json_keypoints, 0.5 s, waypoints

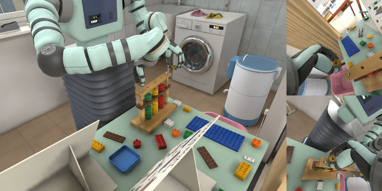R 401 -108 958, 0 0 -100, -90 44 0, 19, tips 12 23 104, 20 53 105, 6 55 106. L 427 89 957, 0 1 -100, -97 -23 0, 18, tips 13 -23 104, 20 -53 105, 6 -55 106. Base. Camera 832 -580 1320, -55 63 -55, 76 65 -3
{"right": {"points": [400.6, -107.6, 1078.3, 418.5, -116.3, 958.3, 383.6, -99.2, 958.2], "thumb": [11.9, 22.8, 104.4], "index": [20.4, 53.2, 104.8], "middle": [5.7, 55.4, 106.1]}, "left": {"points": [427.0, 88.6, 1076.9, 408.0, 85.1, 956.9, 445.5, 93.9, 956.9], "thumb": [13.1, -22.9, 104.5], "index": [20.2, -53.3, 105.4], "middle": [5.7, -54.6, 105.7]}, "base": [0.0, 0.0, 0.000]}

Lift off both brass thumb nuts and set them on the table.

{"right": {"points": [401.1, -108.1, 1078.3, 403.2, -119.5, 958.3, 398.5, -96.3, 958.4], "thumb": [13.7, 38.8, 99.4], "index": [19.3, 47.3, 102.8], "middle": [4.7, 45.3, 102.0]}, "left": {"points": [502.9, 109.4, 1072.9, 491.3, 111.6, 952.9, 514.6, 108.3, 952.9], "thumb": [15.5, -39.8, 99.4], "index": [18.3, -42.9, 101.8], "middle": [5.5, -48.3, 103.6]}, "base": [0.1, 0.1, 0.000]}
